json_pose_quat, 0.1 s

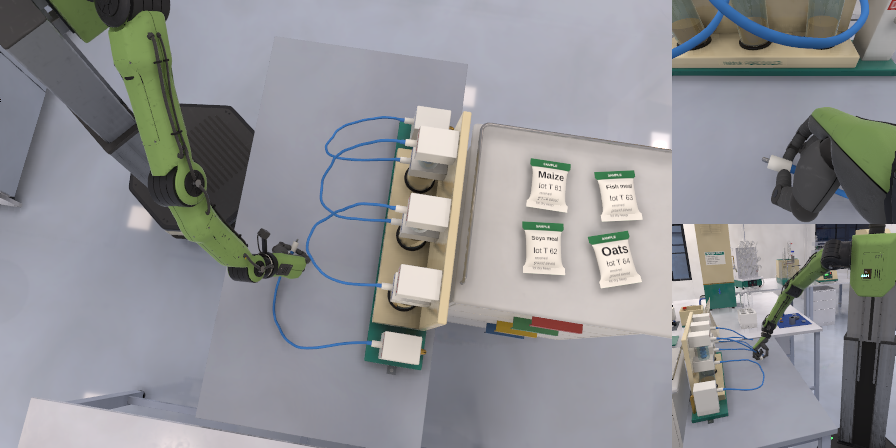R 24 -589 36, 34 43 -83, 40 -87 -29, 3, tips 17 34 106, 18 59 109, 7 46 62, -10 44 55. Base. Camera -70 -879 1533, 15 17 -97, 74 -67 -1
{"arm": {"position": [0.024, -0.589, 0.036], "rotation": [0.191, -0.942, -0.169, -0.216], "gripper": 0.003, "thumb": [0.017, 0.034, 0.106], "index": [0.018, 0.059, 0.109], "middle": [0.007, 0.046, 0.062], "ring": [-0.010, 0.044, 0.055]}, "base": [0.000, 0.000, 0.000]}

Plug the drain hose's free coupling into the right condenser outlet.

{"arm": {"position": [0.000, -0.636, 0.044], "rotation": [0.149, -0.966, -0.123, -0.170], "gripper": 0.000, "thumb": [0.018, 0.044, 0.101], "index": [0.021, 0.047, 0.102]}}
